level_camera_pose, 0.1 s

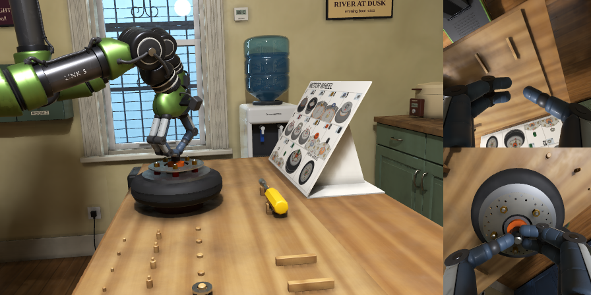R -106 158 783, 1 100 0, -61 0 -79, 8, tips 0 -12 128, 12 12 131, -12 13 132. L -139 116 1153, 0 100 0, 42 0 91, 16, tips 0 17 129, 12 -16 131, -12 -16 131. Base. Camera 284, -1 18 98, 100 4 0
R474540446501600500439500421008t500500500i500500500m500500500 L465529538500600500542500591016t500500500i500500500m500500500 B500500500

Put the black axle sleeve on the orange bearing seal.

R473540446500600500439500421013t500497500i500503500m500503500 Lm500501500
